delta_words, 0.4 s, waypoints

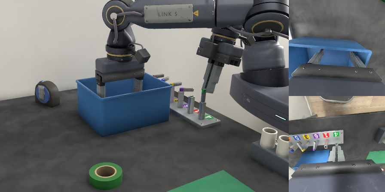R 177 275 804, -21 97 -14, 54 0 -84, 5. L -49 314 760, 1 100 0, -84 1 -54, 86. Camera 1222, 1 35 94, 100 -4 0

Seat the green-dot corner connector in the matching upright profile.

R down 1 tipaway 0 close 5 L down 30 near 6 tipleft 1
